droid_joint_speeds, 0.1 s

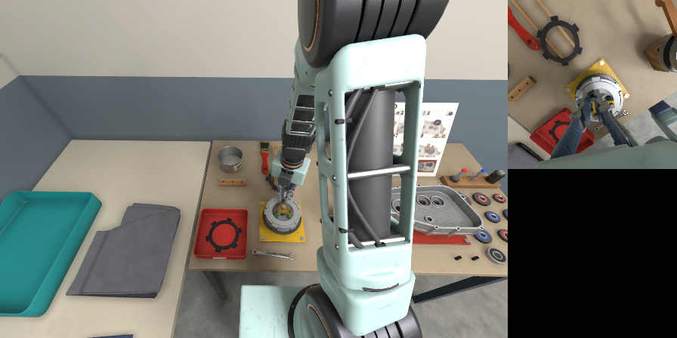R joints -19 27 -14 128 14 26 17, 398 42 119, 0 0 -100, -40 -92 0, 9. Torso joints 401. Base. Camera -4 137 752, 63 1 -77, 2 -100 0

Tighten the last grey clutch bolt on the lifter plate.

[0.01, 0.00, 0.00, 0.00, 0.01, 0.00, 0.01, 1.00, 0.000, 0.000, 0.000, 0.00]
